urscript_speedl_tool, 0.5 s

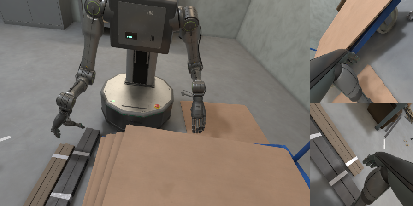R -407 887 741, 35 92 20, -90 38 -20, 114, tips 18 -22 142, 25 133 143, 5 134 144, -15 135 139, -33 132 116. L 366 854 872, 20 97 11, 8 -12 99, 114, tips 18 20 143, 25 -132 144, 5 -132 145, -15 -133 141, -33 -130 117. Camera 1125, 7 63 77, 99 -12 0

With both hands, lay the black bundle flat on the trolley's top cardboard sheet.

speedl(in_tool([-0.045, -0.013, 0.186, -0.16, -0.10, 0.41]), a=5) # right
rq_move(0) # right
set_thumb([0.000, 0.000, 0.000]) # right
set_index([0.000, 0.000, 0.000]) # right
set_middle([0.000, 0.000, 0.000]) # right
set_ring([0.000, 0.000, 0.000]) # right
set_little([0.000, 0.000, 0.000]) # right
speedl(in_tool([0.150, -0.077, 0.165, 0.15, 0.22, -0.04]), a=5) # left
rq_move(0) # left
set_thumb([0.000, 0.000, 0.000]) # left
set_index([0.000, 0.000, 0.000]) # left
set_middle([0.000, 0.000, 0.000]) # left
set_ring([0.000, 0.000, 0.000]) # left
set_little([0.000, 0.000, 0.000]) # left
